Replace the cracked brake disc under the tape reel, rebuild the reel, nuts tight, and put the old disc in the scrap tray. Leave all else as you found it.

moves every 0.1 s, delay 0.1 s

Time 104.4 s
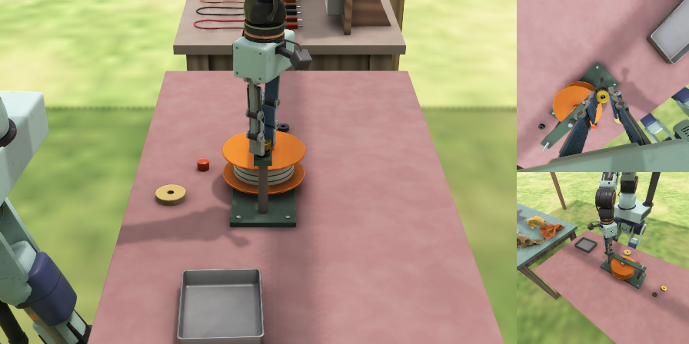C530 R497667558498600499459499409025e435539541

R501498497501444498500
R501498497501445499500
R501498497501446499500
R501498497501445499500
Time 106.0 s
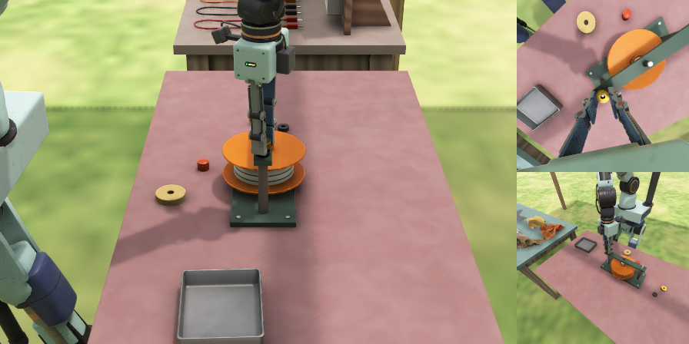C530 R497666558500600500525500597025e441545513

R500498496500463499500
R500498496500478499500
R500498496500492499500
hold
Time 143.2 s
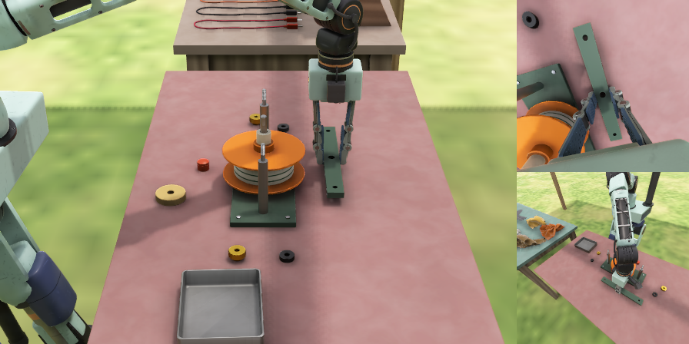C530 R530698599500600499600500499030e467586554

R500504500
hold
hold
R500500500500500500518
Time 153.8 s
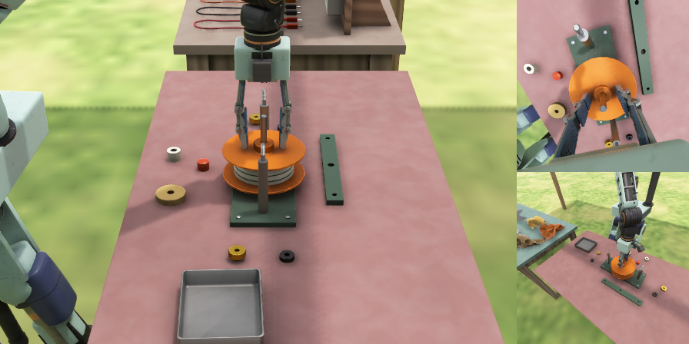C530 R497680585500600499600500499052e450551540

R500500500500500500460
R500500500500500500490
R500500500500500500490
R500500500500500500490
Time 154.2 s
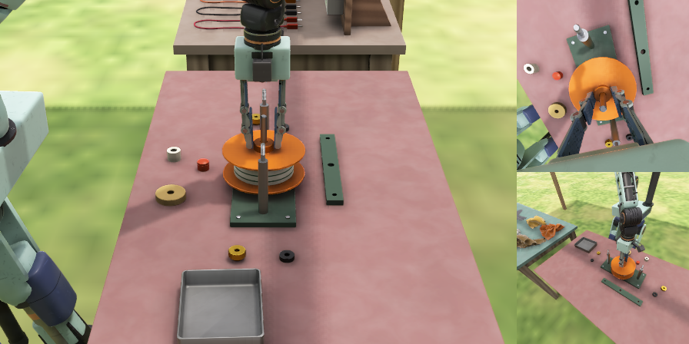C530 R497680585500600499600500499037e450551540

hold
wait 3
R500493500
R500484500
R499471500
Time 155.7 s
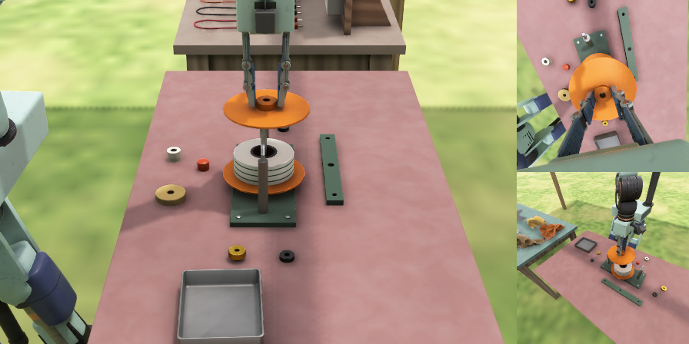C530 R500656578500600499600500499037e439541534

R516500449
R516500449
R516500449
R516500448
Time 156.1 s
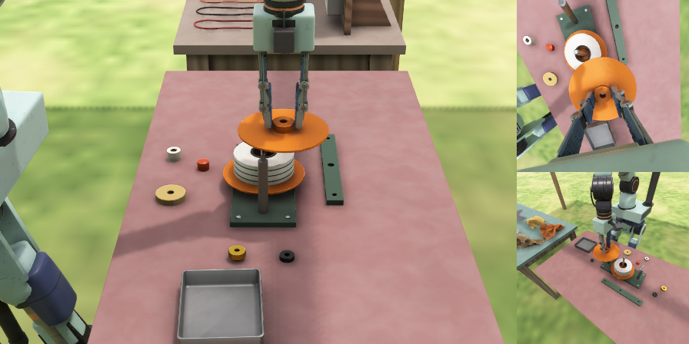C530 R507656557500600500600500499037e439541524

R516501450
R516504450
R516506448
R516511449
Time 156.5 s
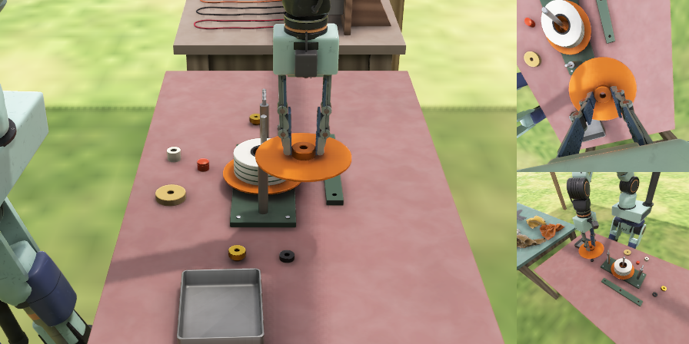C530 R514657535500600499600500499037e441544515

R516515452
R515522455
R513528458
R511536464
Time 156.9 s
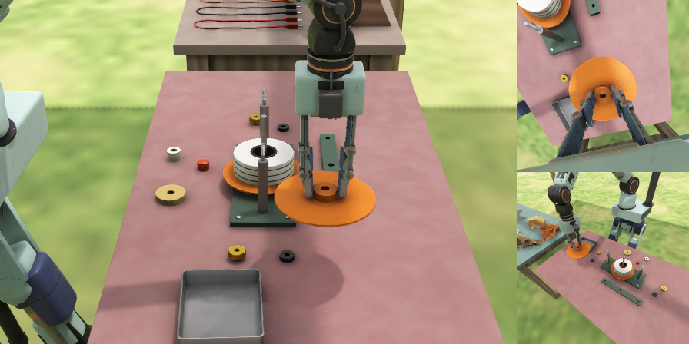C530 R522664514499600500600501499037e446551506

R509542471
R507547479
R504547487
R502541494
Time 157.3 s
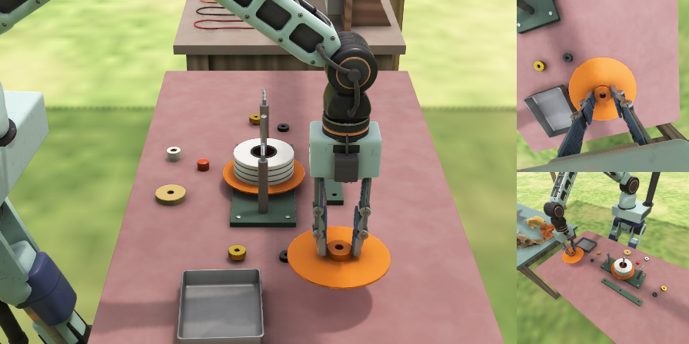C530 R526682501499600500600501499037e453563499

R501532499
R500522500
R500513500
R500504501
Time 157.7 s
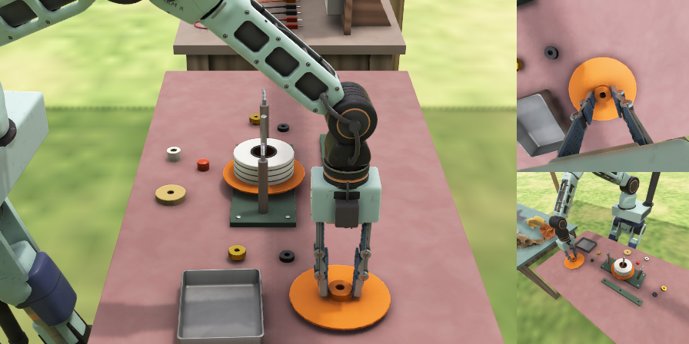C530 R526697499500600499600500499037e458572498

R500501501
hold
hold
R500500500
R500501500
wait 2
R500501500500500500518
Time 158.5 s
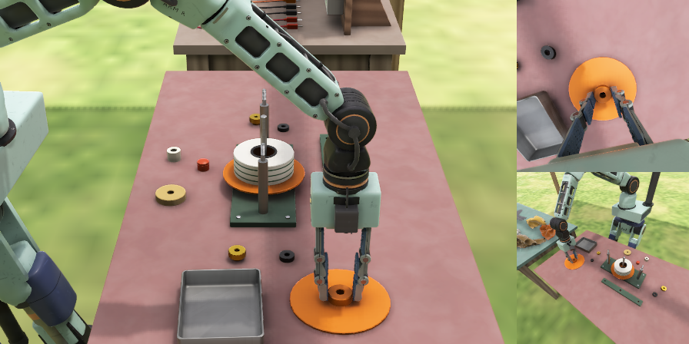C530 R526698499500600499600500499037e458573498

R500500500500500500522
R500499500
hold
hold
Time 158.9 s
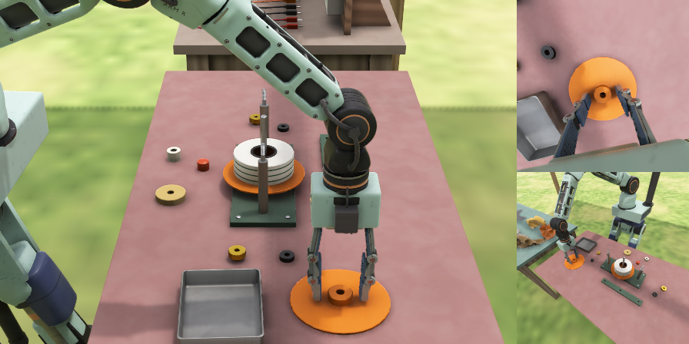C530 R527698499500600499600500499060e458573498

R500499500
R500493500
R499484501500500500540
R498470505500500500540
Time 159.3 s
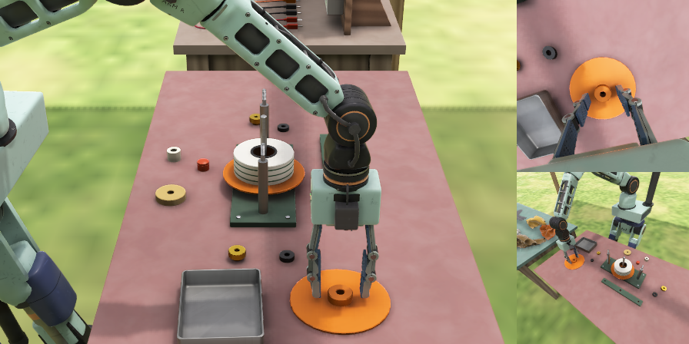C530 R526696499500600499600500499059e458572498

R496459511500500500540
R494455520500500500540
R490459530500500500540
R488465539500499501540
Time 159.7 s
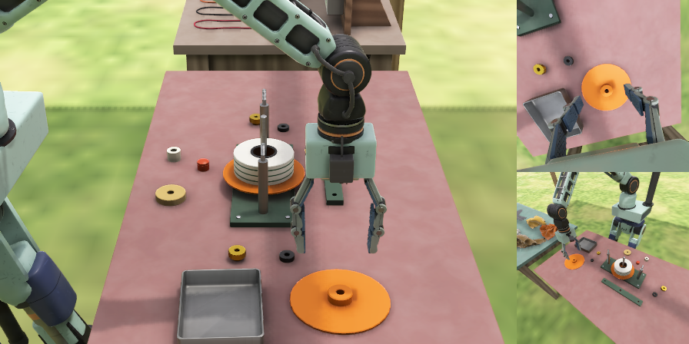C530 R524679506501600499600499498100e452561501

R486471544
R485477548e488480519
R484482550e490484519
R484486550
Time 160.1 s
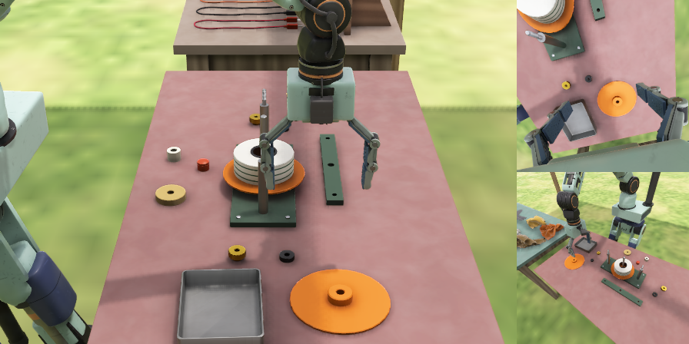C530 R518667525500600499600500499133e446550509

R485490550
R484492552
R484494552
R483495552
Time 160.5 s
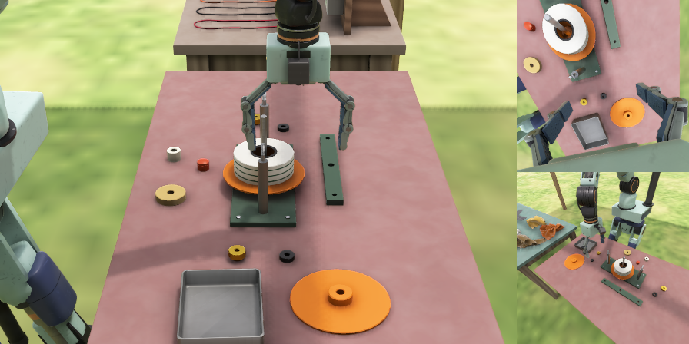C530 R510663547500600499600500499133e442545519

R484497552
R484498553
R484499552
R484503548
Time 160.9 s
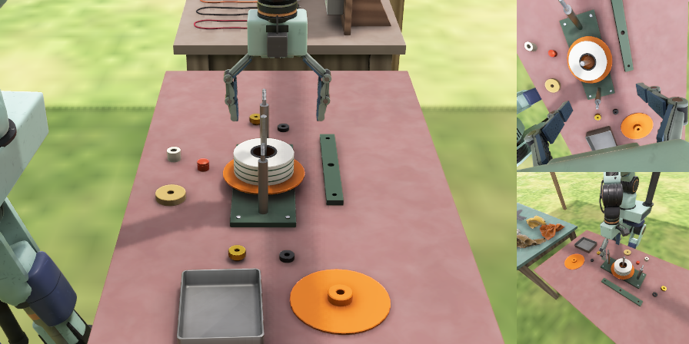C530 R503661570500600499600500499133e441543529

R487508542
R492517528501500500500
R497527512
R499540503
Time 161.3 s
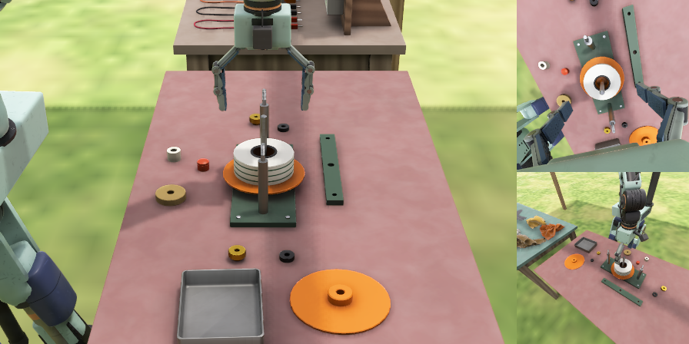C530 R497667585500600499600500499133e443545538

R500548501
R500545500
R500535499
R500523499
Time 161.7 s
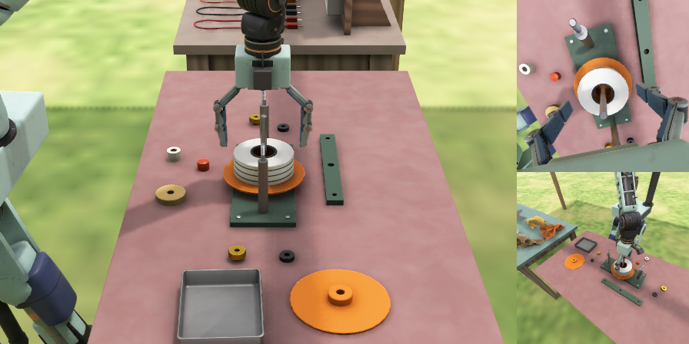C530 R497685585500600499600500499133e451553542

R500515500
R500506500
hold
R500500500
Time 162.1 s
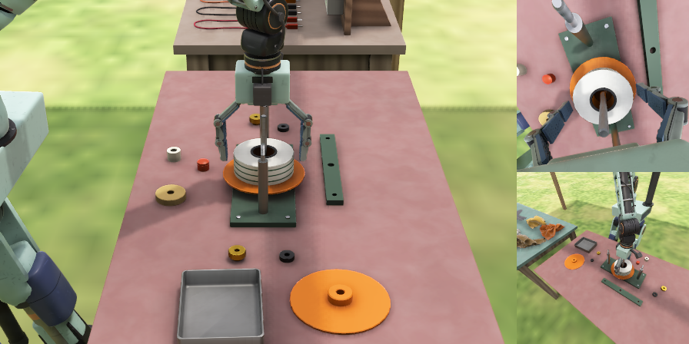C530 R497691585500600499600500499133e454557543

R500500500500500500460
R500500500500500500460
R500500500500500500460
R500500500500500500460
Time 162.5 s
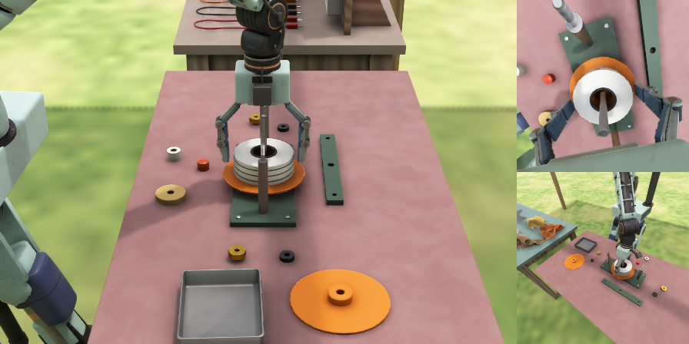C530 R497691585500600499600500499121e454557543

R500500500500500500460
R500500500500500500490
R500500500500500500490
R500500500500500500490
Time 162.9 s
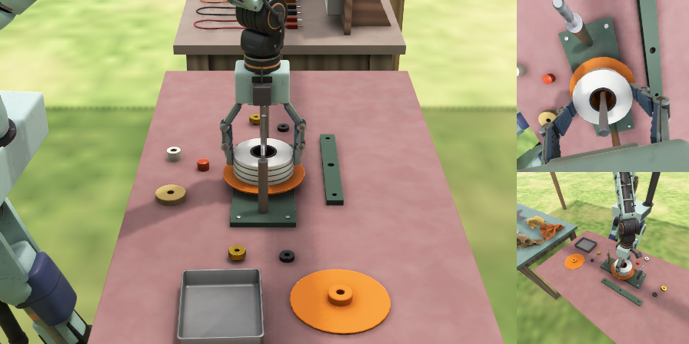C530 R497691585500600499600500499111e454557543

hold
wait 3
R500493500
R500483500
R500469500
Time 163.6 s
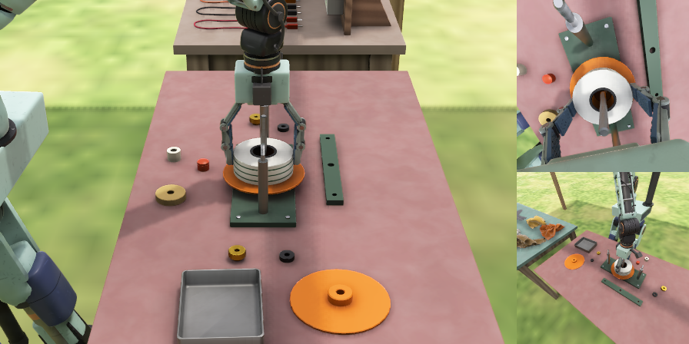C530 R497690585500600499600500499110e453556543

R500457500
R499452500
R500452500
R500458501
